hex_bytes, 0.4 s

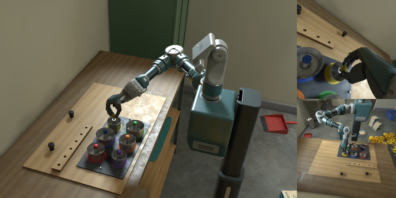R -133 1038 1322, -2 100 2, -86 -3 51, 13, tips 16 33 124, 24 61 125, 7 59 125, -10 43 56, -22 42 51. Base. Camera 1135, 2 58 82, 100 -4 0

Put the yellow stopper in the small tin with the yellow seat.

80A7F48DD7EE7E57FFFFF800800800800800800800800800800800800800800800800800800
